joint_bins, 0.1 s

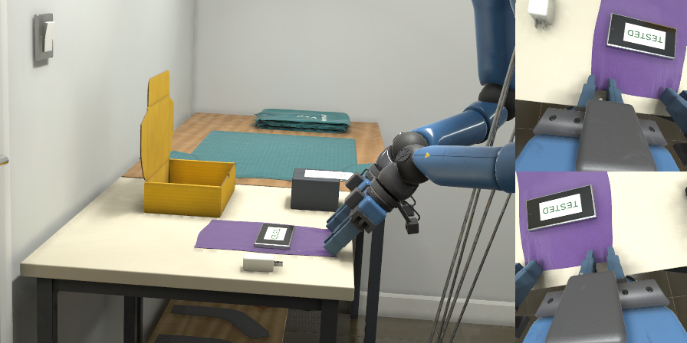R joints -47 -24 105 -35 -57 60, 356 -72 20, 65 0 -76, 0 -100 0, 24. L joints -47 -24 105 -35 -56 61, 355 74 20, 65 0 -76, 0 -100 0, 24. Torso joints 758. Base. Camera 336 1684 510, 10 -97 -21, -99 -12 4

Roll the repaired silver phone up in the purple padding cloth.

128 128 128 129 129 129 38 129 128 128 129 129 128 39 128 128 128 128
